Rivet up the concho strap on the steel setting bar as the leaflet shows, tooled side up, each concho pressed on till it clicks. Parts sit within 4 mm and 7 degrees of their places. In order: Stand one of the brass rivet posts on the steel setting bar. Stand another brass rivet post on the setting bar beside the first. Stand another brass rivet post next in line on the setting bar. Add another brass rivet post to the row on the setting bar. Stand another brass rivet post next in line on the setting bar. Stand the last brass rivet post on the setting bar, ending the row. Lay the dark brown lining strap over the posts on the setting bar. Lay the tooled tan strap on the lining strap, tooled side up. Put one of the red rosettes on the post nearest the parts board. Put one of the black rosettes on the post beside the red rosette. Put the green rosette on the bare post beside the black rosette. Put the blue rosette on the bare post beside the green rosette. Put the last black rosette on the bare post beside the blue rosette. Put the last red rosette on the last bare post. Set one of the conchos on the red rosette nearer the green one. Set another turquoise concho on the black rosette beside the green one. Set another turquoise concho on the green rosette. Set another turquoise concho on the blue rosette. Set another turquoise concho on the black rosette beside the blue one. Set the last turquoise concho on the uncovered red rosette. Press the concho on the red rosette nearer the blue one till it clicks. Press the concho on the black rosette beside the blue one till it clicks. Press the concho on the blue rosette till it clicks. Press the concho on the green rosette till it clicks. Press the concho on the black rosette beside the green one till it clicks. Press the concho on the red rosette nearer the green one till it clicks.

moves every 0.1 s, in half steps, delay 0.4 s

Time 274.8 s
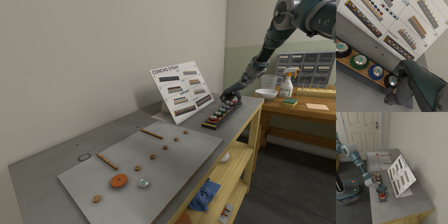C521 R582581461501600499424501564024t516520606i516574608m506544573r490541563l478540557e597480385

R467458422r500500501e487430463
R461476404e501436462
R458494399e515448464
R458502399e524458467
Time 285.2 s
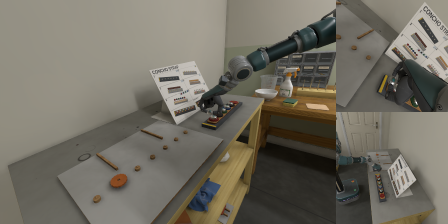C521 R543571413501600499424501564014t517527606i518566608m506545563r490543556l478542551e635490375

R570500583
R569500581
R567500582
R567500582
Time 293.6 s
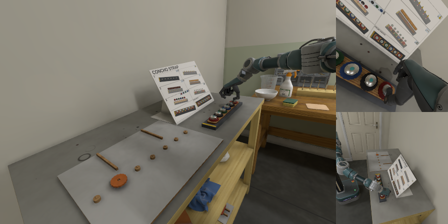C521 R587578476501600499423502564026t517518608i516574607m506544574r490540566l479539560e623515384

R490520485
R497518496
R500518498
R500524498
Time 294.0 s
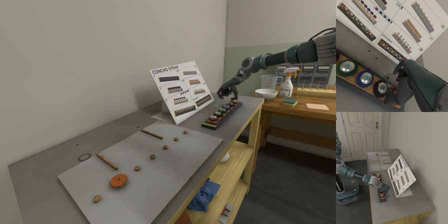C521 R580576467501600500423501564025t517519607i516574607m506544574r490540566l479539560e631507380

R498528498
R498526498t500499501
R498522498
R496510499t500498502
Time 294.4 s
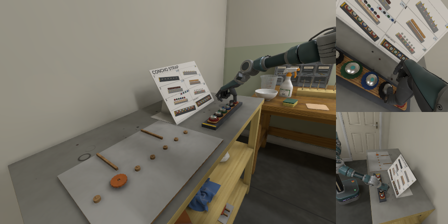C521 R578579466501600500423501564024t517520606i516574607m506544574r490540566l479539560e631507380

R496498499
R498488498t499498502
R495480493
R482476474
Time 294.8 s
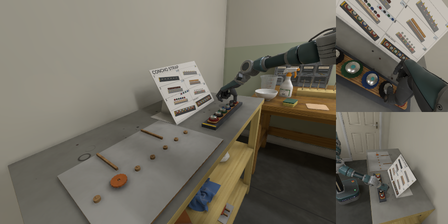C521 R579579465501600500424501565023t517521605i516574607m506544574r490540566l479539560e630508381

R468482456t500500499
R463494448t500501499
R463506450
R476514469
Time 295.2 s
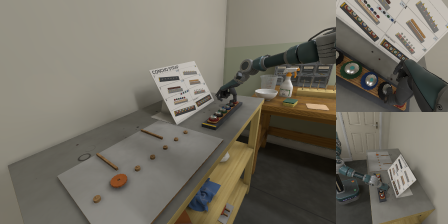C521 R578578466502600499423502564025t517519607i516574607m506544574r490540566l479539560e631507380

R490520487
R499520496
R502518498
R499522496
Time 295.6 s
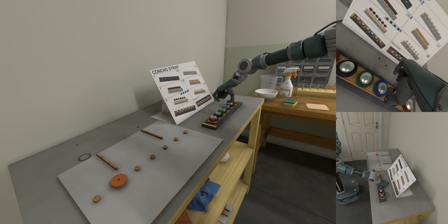C521 R571576457501600500423501564025t517519606i516574607m506544574r490540566l479539560e634502378

R497528496
R497526496
R498522498t500498502
R498510498t501497502
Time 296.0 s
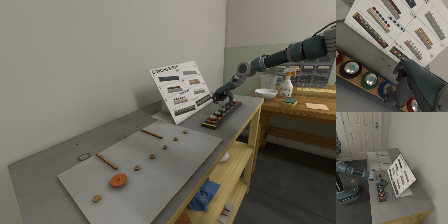C521 R570579456501600500423501564024t516520606i516574607m506544574r490540566l479539560e634503378

R498498498
R499488496t500497502
R499480496t499498502
R499482494
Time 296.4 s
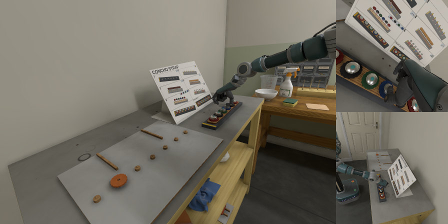C521 R570579455501600500424501565023t517521605i516574607m506544574r490540566l479539560e633503379

Rt499501499
hold
hold
hold
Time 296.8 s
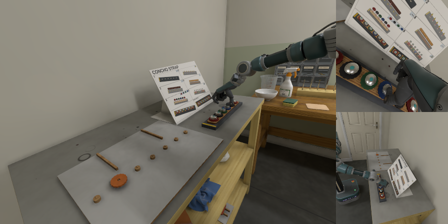C521 R570578456502600499423502564026t517518607i516574607m506544574r490540566l479539560e634502378

hold
R500496500
hold
R500498498
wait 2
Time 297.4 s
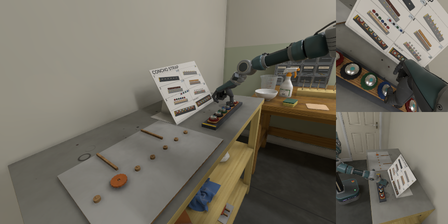C521 R570577455501600500423501564025t516519606i516574607m506544574r490540566l479539560e635502378

R483494476
R466490456
R458494445
R461506451e502506500
R475516467e498512502
R490518487
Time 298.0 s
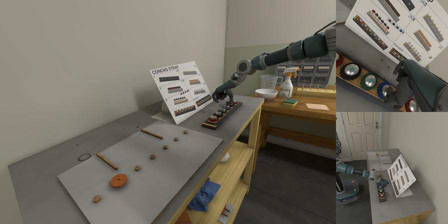C521 R568576454501600500423501564025t516519606i516574607m506544574r490540566l479539560e635501378

R499520496
R499518496
R499522496t501500500
R499528496t501500501
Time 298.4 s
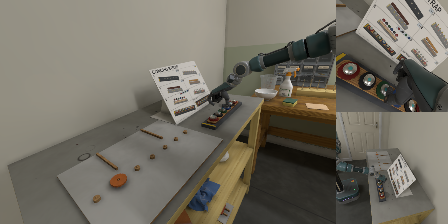C521 R561577446501600500423501564025t516519606i516574607m506544574r490540566l479539560e636501377

R499526496t502499501
R497522496
R498510498t501498502
R497498496
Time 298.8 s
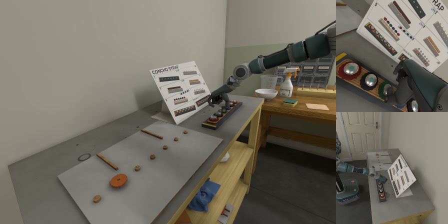C521 R561579446501600500423501564024t516520606i516574607m506544574r490540566l479539560e635501378

R497488496
R495480493
R482476474
R468482456t499500499
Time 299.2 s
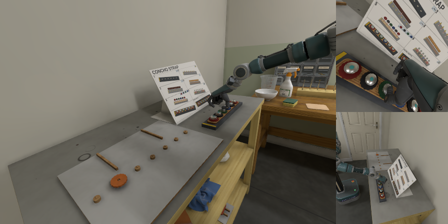C521 R561579445502600500423502564023t517521605i516574607m506544574r490540566l479539560e635502378

R461496447
R463506450
R475514467
R490518485
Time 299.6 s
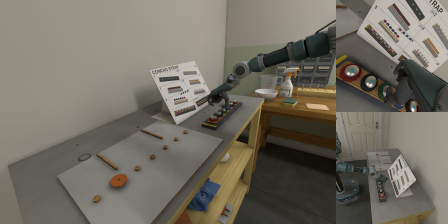C521 R559576444501600500423501564025t517519607i516574607m506544574r490540566l479539560e636500377

R499520496
R500518498
R501522496t501500500
R500526498
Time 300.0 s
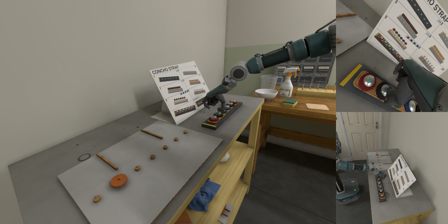C521 R552577435501600500423501564025t516519606i516574607m506544574r490540566l479539560e635500377

Rt502500501
R500520498t501499501
R500510498
R498498498t501498502
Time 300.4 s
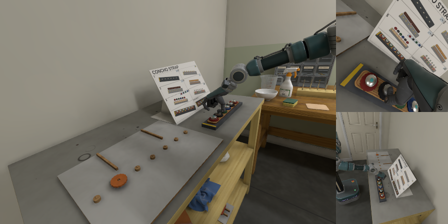C521 R552579435501600500423501564024t516520606i516574607m506544574r490540566l479539560e635501378

R498488498
R497478494t500499502
R485476476t499500500
R470482456
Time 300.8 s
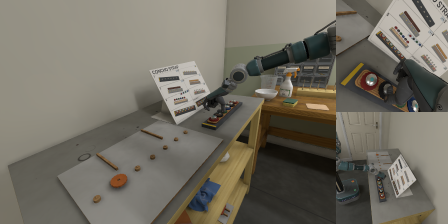C521 R552579435502600499423502564023t517520605i516574607m506544574r490540566l479539560e635501378

R459496447
R461508449
R475516467
R492518487
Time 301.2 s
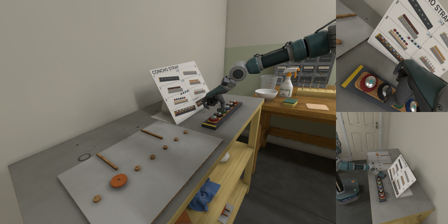C521 R551576434501600500423501564025t517519607i516574607m506544574r490540566l479539560e635500377

R501518496
R502518498
R499522496
R499526496
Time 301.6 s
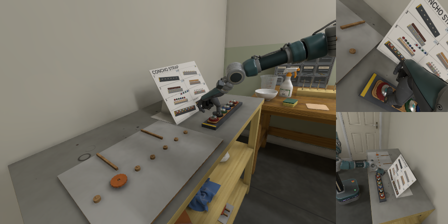C521 R543577425501600500423501564025t517519607i516574607m506544574r490540566l479539560e634502378

hold
R502520500t501499501
R500508500
R500496500
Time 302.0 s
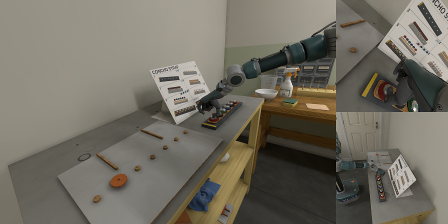C521 R543579424501600500423501564024t516520606i516574607m506544574r490540566l479539560e633503379

R500486498t501499502
R499478496
Rt499500500
R501490496t499500499
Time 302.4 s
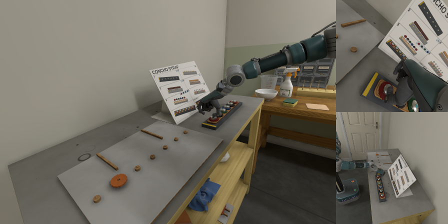C521 R543579424502600499423502564024t516520606i516574607m506544574r490540566l479539560e633503379

hold
hold
R502488498t500497500i500503500
R502474498t499491507i499509507
